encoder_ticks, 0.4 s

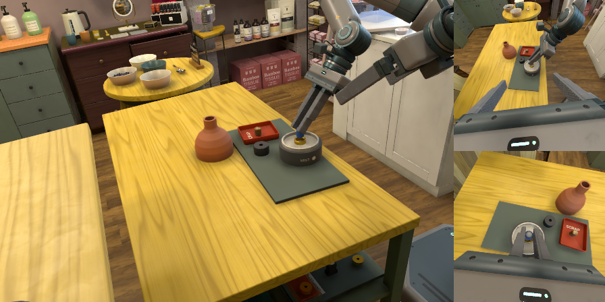R joints -49 135 45 133 60 -59 -84, 605 -252 106, 61 -2 -79, -2 -100 0, 20. L joints 78 22 -39 104 -87 90 -4, 587 -28 284, 10 -74 -67, -99 -13 0, 128. Torso joints 593. Camera 1079 499 568, -28 -82 -51, -91 39 -12
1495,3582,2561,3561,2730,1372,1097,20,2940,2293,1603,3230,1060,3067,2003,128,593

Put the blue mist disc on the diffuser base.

1476,3582,2555,3565,2700,1372,1115,0,2940,2293,1603,3230,1060,3067,2003,128,593
